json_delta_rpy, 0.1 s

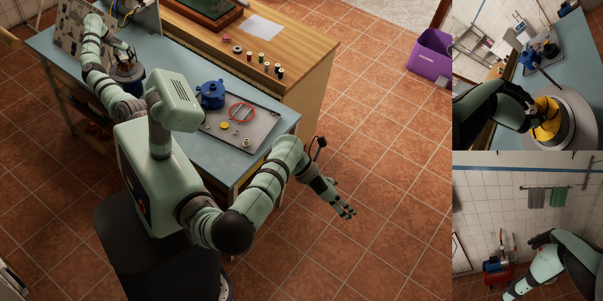R 368 -392 480, 68 -20 -71, -26 -96 2, 81, tips 13 -10 103, 18 89 104, 3 90 105. L 173 751 191, 0 0 -100, -87 49 0, 23, tips 24 -23 103, 19 -58 105, 3 -58 104. Base. Camera -208 -745 1438, 32 53 -79, 86 -51 1

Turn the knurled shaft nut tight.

{"right": {"position": {"x": 0.1, "y": 0.3, "z": 0.1}}, "left": {"position": {"x": 0.2, "y": 0.2, "z": -0.4}, "rotation": {"roll": 0.0, "pitch": 0.0, "yaw": 2.5}, "grip": 0.37, "thumb": {"thumb_x": -1.4, "thumb_y": 0.0, "thumb_z": 0.0}, "middle": {"middle_x": 0.9, "middle_y": 1.1, "middle_z": 0.6}}}
